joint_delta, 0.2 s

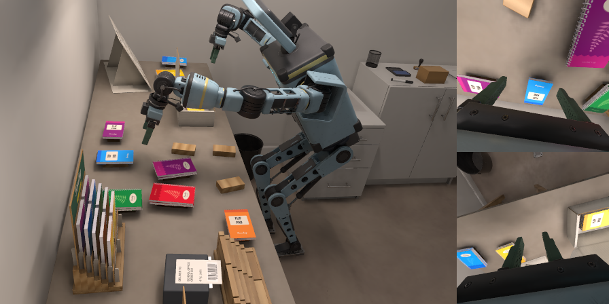R joints 153 62 -93 127 -76 95 -113, 426 -267 180, 22 0 -97, 2 100 1, 38. L joints 130 28 -86 39 84 -82 10, 753 351 111, 31 1 -95, 2 100 2, 102. Torso joints 310. Base. Camera 751 1666 882, -20 -82 -53, -98 17 10

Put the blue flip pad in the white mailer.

R500501500500501501500500 L500501500502500499501500 B549514501
